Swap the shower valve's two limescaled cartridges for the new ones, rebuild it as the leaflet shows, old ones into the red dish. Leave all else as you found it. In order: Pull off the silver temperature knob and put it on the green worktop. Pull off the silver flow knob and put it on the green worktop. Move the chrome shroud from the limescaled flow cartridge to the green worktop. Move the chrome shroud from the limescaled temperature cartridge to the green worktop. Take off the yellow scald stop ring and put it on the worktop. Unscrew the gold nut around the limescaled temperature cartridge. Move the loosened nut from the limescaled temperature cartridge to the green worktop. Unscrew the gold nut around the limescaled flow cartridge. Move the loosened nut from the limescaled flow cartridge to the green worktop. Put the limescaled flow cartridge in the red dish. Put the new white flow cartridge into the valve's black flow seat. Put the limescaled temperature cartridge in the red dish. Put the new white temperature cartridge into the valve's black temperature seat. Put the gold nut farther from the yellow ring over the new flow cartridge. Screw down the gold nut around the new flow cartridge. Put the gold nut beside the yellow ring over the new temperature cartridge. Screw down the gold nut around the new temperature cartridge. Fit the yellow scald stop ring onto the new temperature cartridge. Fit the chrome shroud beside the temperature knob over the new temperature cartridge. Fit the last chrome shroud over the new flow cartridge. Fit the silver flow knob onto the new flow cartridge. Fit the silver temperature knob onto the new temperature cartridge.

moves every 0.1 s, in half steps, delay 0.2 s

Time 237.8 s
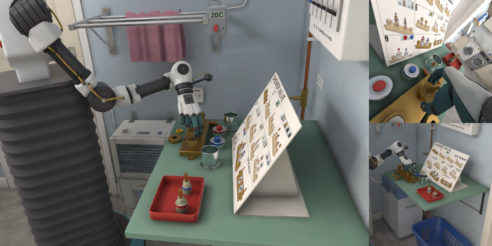C525 R499634515499600500533500406054t516512624i524581625m507581625r490543556l478542551e416597521

R498496501500388500500r500498504l500499504
R499496503502388499500t500501500r500498506l500500502
R498498501502386499500r500499505l501500502
R499496503502388499500
R499496503502388499500r500500502l500500502
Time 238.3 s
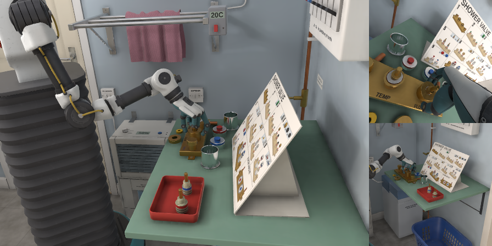C525 R499634515499600499597500476054t515512624i524581625m506581625r490540563l478540556e401603502

R499496503502390499500r500500501l500500502
R498498501503392501500
R498496501503394501500
R501494502503396501500l500500501
R501496502503398501500
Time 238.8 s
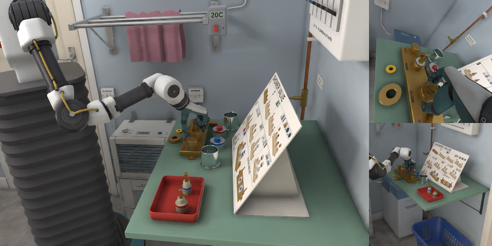C525 R499634515500600498575501566054t515512624i524581625m506581625r490540566l478540559e405595475

R499496503501398502500
R499494503501396502500
R499494503502392504500
R499494503502412504500
R495494504502452504500
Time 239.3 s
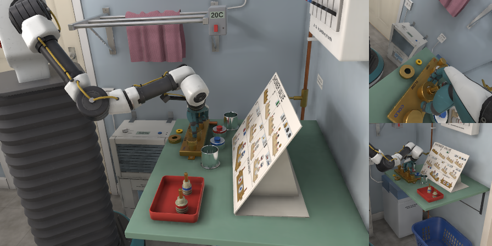C525 R500634515501600499494501600054t515512624i524581625m506581625r490540566l478539559e423587478

hold
R496494500500498500500
hold
hold
Rt500505500i500495500m500495500
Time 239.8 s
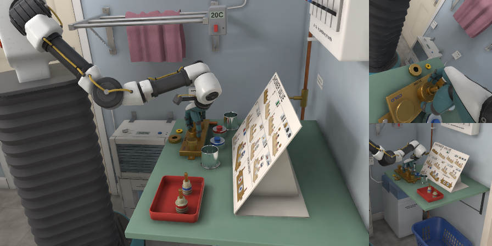C525 R499634515501600500464500593054t515512624i524581625m506581625r490540566l478539559e433583488

hold
Rt500505500i500495500m500495500
R496498502500504500500t500499500i499500500m500498500
R496498500500518500500t500507499i499497500m500497499l501500499
R497498499500536500500t501515498i499494499m500493498r500500497l501500498
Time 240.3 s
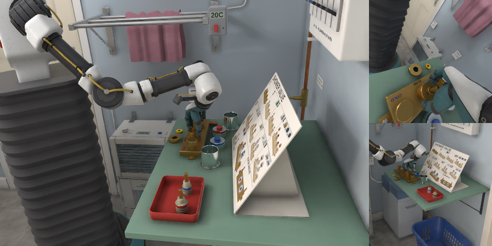C525 R500634515500600500464500593047t515515624i524577625m506577626r490540566l478539559e433583488

R497496499500566500500t501521496i499490498m499491497l501500497
R497496499500592500500i499491499r500500497
R498496501499606498500t502520496i499489498m499489497r500500497l501500498
R498496501499606498500r500500497l500500498
R498496501501602497500r500500497l500500498
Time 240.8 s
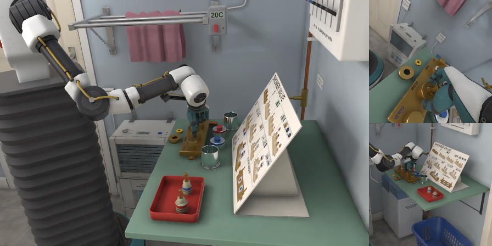C525 R499634515499600499516501599044t515518624i523577625m506577625r490540563l479540556e423586477

R498496501501602497500r500500497l500500498
R498496501499604498500
R498496501499608498500r500501498l500501498
R498496501499610498500
R498496501497612499500
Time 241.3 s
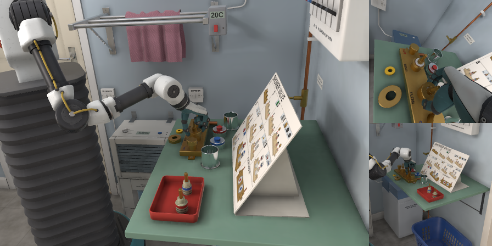C525 R499634515500600500587500549044t515518624i524576625m506577625r490540559l479540553e405595475

R500496500498612501500t501519496r499501499l500501499
R497496499498614501500
R497496499498614501500
R497496499498614501500r500501499
R498494501498612501500
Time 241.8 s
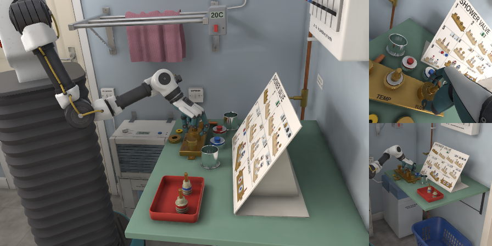C525 R499634515500600501589501455044t515518624i524576625m506577625r490541557l478541552e401603501

R498494501498612501500
R498494501498614501500t508520496m500491498r500501499l500500499
R501494502499614498500t512520497
R504492505499590498500t516520497i498490499
R506492504500548500500
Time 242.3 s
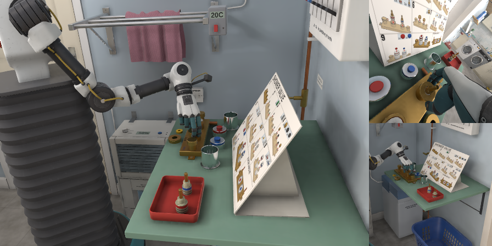C525 R498634514500600500511500401039t505519623i524575625m506572624r490542556l478542551e416597520

Rt520518497i498489498m500496499
hold
hold
Rt511508499i499494499m500498499
R513494500t500501500i500501500m500501500
Rt500498500i500503500m500502500
